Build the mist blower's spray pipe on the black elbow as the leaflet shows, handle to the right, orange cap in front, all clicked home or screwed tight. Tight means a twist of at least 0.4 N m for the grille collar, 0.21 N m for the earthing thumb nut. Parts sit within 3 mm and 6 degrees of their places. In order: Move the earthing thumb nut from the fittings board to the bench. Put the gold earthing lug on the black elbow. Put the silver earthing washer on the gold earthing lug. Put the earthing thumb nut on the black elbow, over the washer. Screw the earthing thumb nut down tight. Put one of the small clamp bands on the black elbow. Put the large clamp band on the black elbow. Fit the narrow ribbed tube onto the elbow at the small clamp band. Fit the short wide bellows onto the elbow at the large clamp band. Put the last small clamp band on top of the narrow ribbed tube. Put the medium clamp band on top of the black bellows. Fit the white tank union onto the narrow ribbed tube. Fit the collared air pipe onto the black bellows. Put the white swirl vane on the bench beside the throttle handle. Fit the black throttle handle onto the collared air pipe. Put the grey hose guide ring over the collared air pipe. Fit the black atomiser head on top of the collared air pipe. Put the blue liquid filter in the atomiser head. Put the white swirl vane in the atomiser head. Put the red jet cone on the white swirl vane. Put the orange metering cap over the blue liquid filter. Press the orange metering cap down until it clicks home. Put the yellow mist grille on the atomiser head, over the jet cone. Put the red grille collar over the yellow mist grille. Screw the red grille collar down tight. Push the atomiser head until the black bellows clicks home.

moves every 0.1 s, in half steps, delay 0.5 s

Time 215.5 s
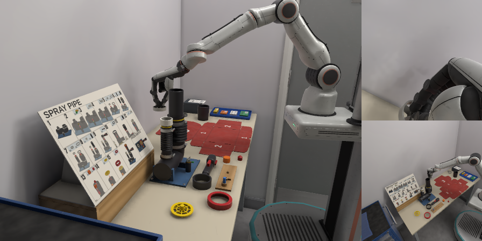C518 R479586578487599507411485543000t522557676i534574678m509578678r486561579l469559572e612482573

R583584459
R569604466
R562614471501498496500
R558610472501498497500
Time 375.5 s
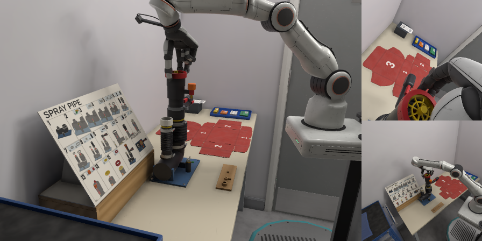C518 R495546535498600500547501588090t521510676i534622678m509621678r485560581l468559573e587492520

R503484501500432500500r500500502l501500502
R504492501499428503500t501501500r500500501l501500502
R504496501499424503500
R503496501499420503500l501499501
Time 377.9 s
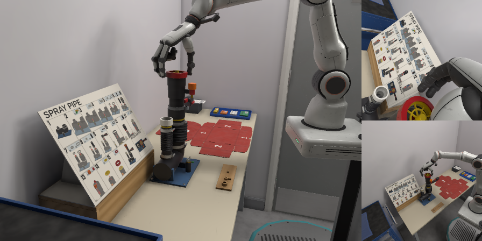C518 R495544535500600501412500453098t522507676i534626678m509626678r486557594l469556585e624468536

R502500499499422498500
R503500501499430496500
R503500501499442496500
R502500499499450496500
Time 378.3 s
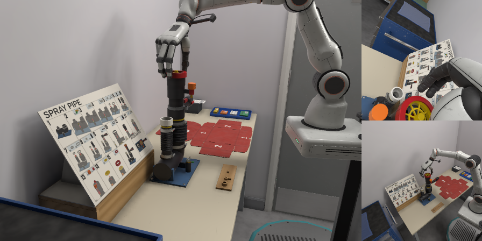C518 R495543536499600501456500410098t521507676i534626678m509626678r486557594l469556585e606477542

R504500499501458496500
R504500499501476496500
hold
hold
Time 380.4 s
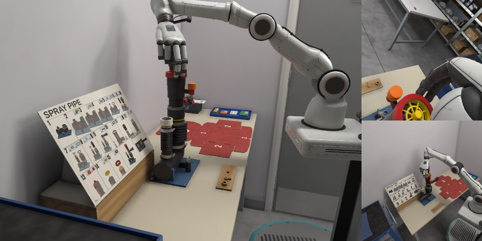C518 R495544536500600500526500403083t521507676i534611678m508612678r486557594l469556585e580501545

Rt502538496i498482497m500485495r500500496l501501496
Rt503548493i498477496m499478494r500500496
R504500501500510500500r500500496l501501496
R504504499500528500500t503547492i497474495m499476493r500500496l501501497
R502508499500542500500r500501496l501501497
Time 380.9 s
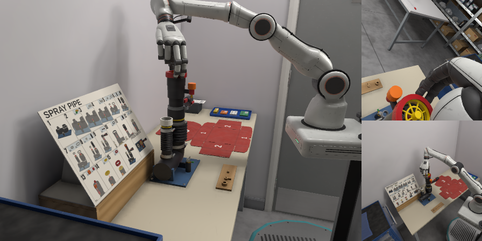C518 R495544536500600500526500403079t521509677i534610678m509608678r486557593l470556584e580501545

R501512502501548502500t504548492m500477493r500501496l500501497
R501512504501560502500
R501512504501570502500r500501496l500501497
R503512503501578502500
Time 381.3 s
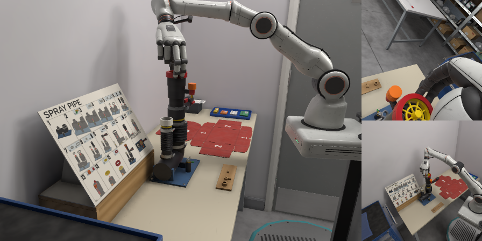C518 R495544536501600500521500402076t521511677i534609678m509607677r486557589l470557580e581499546

R504512501501584502500t505549492m499478494r500501497l500501497
R504512501501584502500r499502498
R504512501501576504500
R504512501501570504500
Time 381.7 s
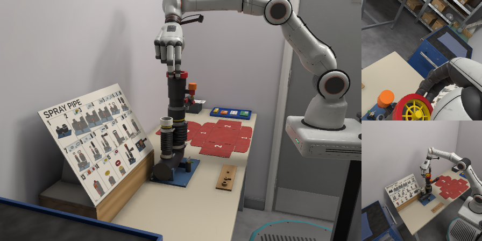C518 R495544536501600500481500402076t520511677i534609678m509607677r486558584l469558576e593486545

R504512501503566501500r500502499
R504512499502558499500
R504512499502554499500
R504514499502552499500
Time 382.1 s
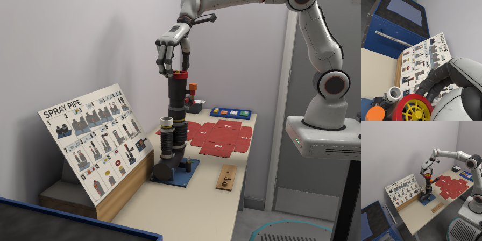C518 R495544536501600499428500430076t520511677i533609678m508607677r486560581l469559573e612473540

R504514499502552499500
R506514498502550499500
R503514497502550499500
R503514497501552497500
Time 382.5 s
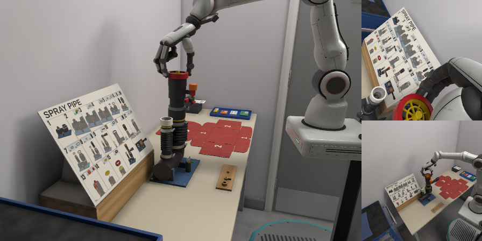C518 R495544536500600499405500470076t520511677i533609678m508607677r486561580l469559573e625468536

R503514497501556497500
R504514499501558497500
R504514499501562497500
R501514497501568497500
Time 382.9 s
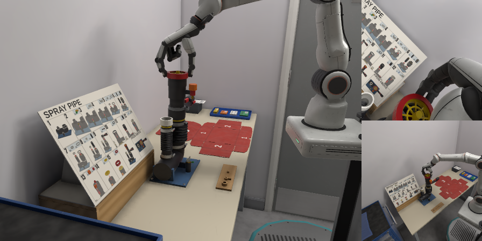C518 R495544536499600499400499508076t520511677i533609678m508607677r486561580l469559573e630466533

R501516497502580495500
R501516497502588495500
R501514497501590496500
R502514499501586496500
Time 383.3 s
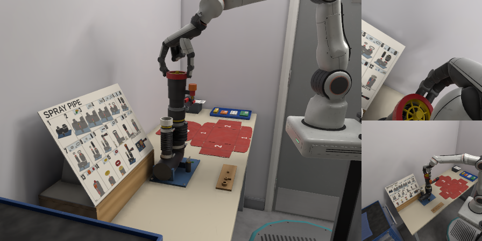C518 R495544536499600499412499548076t520511677i533609678m508607677r486561580l469559573e630466531

R501516497501582496500
R501514497499576496500
R502514499498568494500
R501514502498562494500
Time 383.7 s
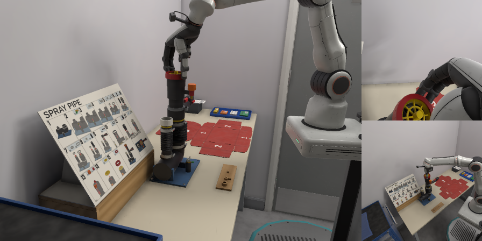C518 R495544536498600500455499589076t520511677i533609678m508607677r486561580l469559573e619470526

R500514500499556496500
R502514499499538496500
R502514499497518497500
hold
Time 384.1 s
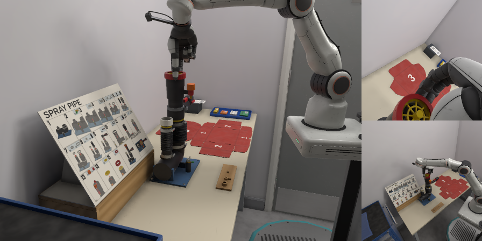C518 R495544536498600501519500598076t520511677i533609678m508607677r486561580l469559573e596483521

hold
Rt504546492i498477495m500479494
Rt501523499i499489499m500490498
Rt500499500i500500501m500499500
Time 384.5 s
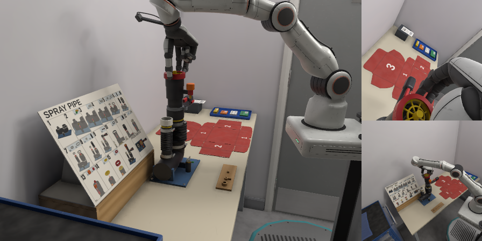C518 R495544536499600501546499589075t520511677i533609678m508607677r486561580l469559573e587492520

Ri500501500m500501500
Rt500499500i500501500m500502500
R502506499500500500500t500499500i500502499m500502500
Rt500497500i500503500m500502500
Rt501493500i500514500m500514500r500500504l500500503
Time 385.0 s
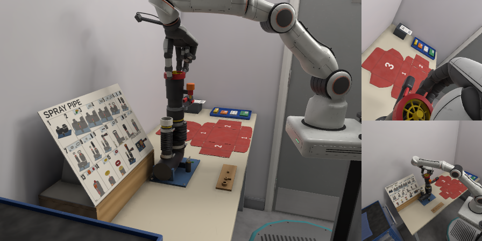C518 R495544536499600501546500589077t520510677i533609678m508607677r486561580l469559573e586493520

Rt501494500i500515500m501520500r500497508l501497507
Rt501499500i500509500m501513500r500498505l500498505
Rt501503500m501503500r500497507l501497507
R503494503500484500500t500505500r500498506l501499505
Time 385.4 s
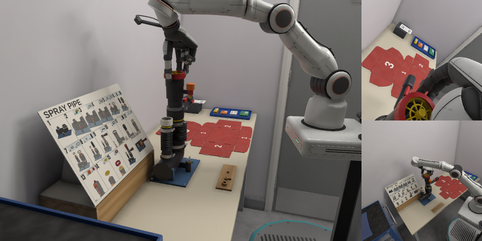C518 R495546536500600500546499589082t520508677i534612678m508610677r486561580l469559573e586493520

R501488504500462500500r500498505l501498504
R503484501499446503500t500502500r500500503l501500502
R504488501499434503500r500500502
R504494501499428503500
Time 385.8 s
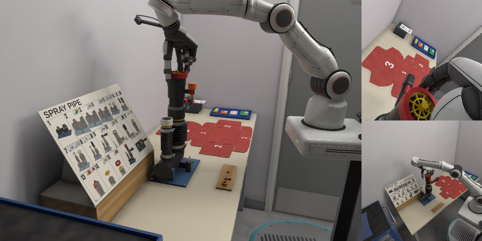C518 R495546535500600500546500589102t521504677i534626678m509627678r486559587l469557580e586493520

R503496501499422503500
R503496501499418503500
R503496501499414504500
R504496501499412504500
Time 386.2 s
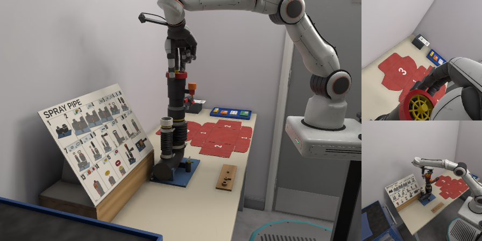C518 R495544536501600500510500599098t521507677i534626678m509626678r486557593l470555584e598482521

R505496502499414504500
R503496503499424504500
R503496503497434503500
R503496503497438503500
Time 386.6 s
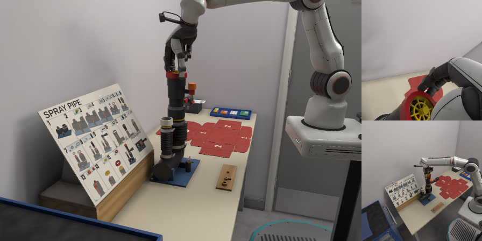C518 R495544536502600500458501591098t521507677i534626678m509626678r486557594l470556584e612473524

R503496503499444503500
R503496503499448503500
R501498504499450503500
R502498506499450503500
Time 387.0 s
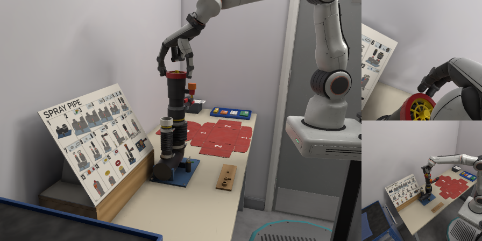C518 R495544535501600501413501550098t521507677i534626678m509626678r486557594l470556584e627467529

R501498504498448501500
R501498504496448501500
R501498502496448501500
R503498501498446501500
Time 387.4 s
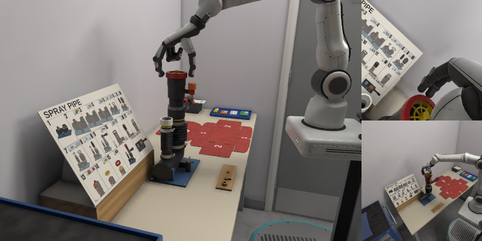C518 R495544535501600501400501505098t521507677i534626678m509626678r486557594l470556584e630466532

R503498501498440501500
R503500501498434501500
R501500504497428499500
R501500502497422499500
